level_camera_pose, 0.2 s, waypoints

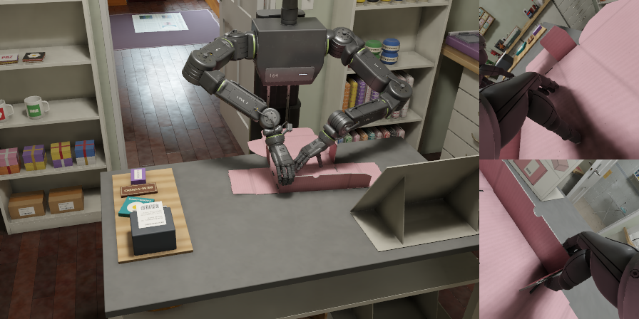R 162 917 1392, -1 100 1, 46 2 -89, 46, tips 12 10 105, 18 69 106, 4 67 105, -10 69 102, -23 69 92. L 261 961 1530, -2 100 -1, 98 2 22, 81, tips 13 11 103, 18 -89 104, 3 -89 105, -10 -90 102, -23 -88 86. Base. Camera 975, 1 52 85, 100 -1 0
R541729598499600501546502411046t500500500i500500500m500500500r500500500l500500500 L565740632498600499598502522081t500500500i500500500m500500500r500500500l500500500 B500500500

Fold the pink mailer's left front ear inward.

R543729598500600500541500409046t501494500i500503500m500488500r500488500l500489500 L565742632501600500598499522081t499499501m499497501l500500501
